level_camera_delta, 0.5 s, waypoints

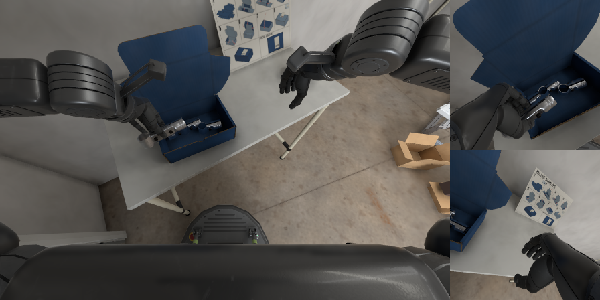R 181 311 329, 0 100 0, -18 0 98, 45, tips 15 17 124, 22 77 126, 4 77 126, -13 77 121, -27 79 109. L -184 358 248, 24 96 -13, 43 -22 -88, 14, tips 16 -28 124, 22 -57 126, 4 -56 125, -12 -60 121, -26 -55 110. Base. Head 0 55. Camera 485, 0 89 46, 100 0 0

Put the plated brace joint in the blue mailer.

R501500500500500500501t500500500i500500500m500500500r500500500l500501500 L557576522511504503486t497468487i498517493m500504498r500503499l499503499 B500500500
